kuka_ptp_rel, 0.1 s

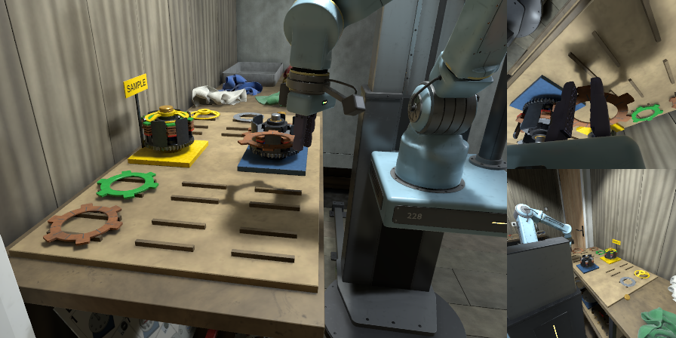R joints -9 33 -76 120 24 62 11, 332 -303 134, 3 -7 -100, 89 -45 6, 18. Torso joints 425. Base. Camera 919 -283 343, -90 -15 -41, -17 99 0

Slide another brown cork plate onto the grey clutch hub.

PTP_REL {A1 0.80, A2 -0.35, A3 -2.02, A4 0.73, A5 -1.05, A6 0.61, A7 1.33}
GRIP(0.0)
